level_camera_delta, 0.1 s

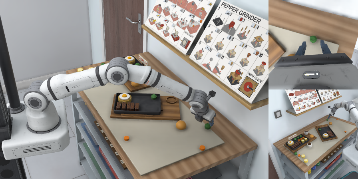R 360 1047 1291, 34 86 38, 74 0 -67, 51. Base. Camera 1968, 0 55 83, 100 0 0

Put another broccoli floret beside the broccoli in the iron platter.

R501500501500500499500 B500500500
